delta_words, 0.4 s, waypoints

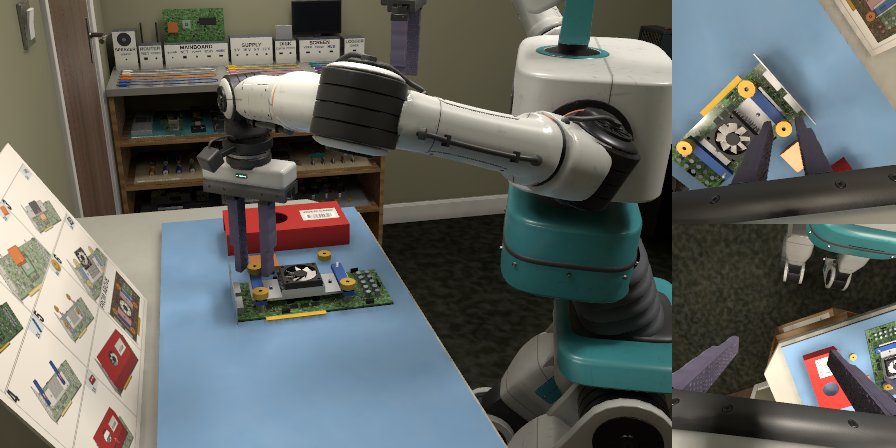R 123 267 1227, 0 100 0, -26 0 -97, 128. L -123 486 920, 0 100 0, -94 0 35, 32. Base. Camera 1393, 0 41 91, 100 0 0

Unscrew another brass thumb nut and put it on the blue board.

L right 0 cw 53 B500500500
